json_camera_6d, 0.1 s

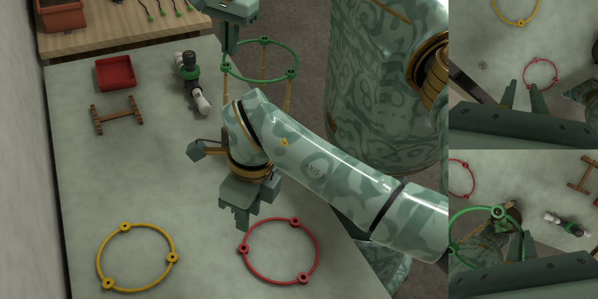R 11 -221 931, 0 71 71, -83 -39 39, 7. L 39 111 718, 1 70 72, 50 -62 60, 28. Base. Camera 793, 0 -70 -71
{"right": {"position": [0.011, -0.221, 0.931], "rotation": [-0.553, 0.587, -0.591, -0.833, -0.392, 0.390], "gripper": 0.007}, "left": {"position": [0.039, 0.111, 0.718], "rotation": [-0.864, -0.356, 0.355, 0.503, -0.620, 0.602], "gripper": 0.028}, "base": [0.000, 0.000, 0.000]}

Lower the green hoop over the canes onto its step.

{"right": {"position": [0.010, -0.201, 0.951], "rotation": [-0.553, 0.587, -0.591, -0.833, -0.391, 0.391], "gripper": 0.000}, "left": {"position": [0.039, 0.111, 0.718], "rotation": [-0.864, -0.355, 0.356, 0.503, -0.620, 0.602], "gripper": 0.028}, "base": [0.000, 0.000, 0.000]}
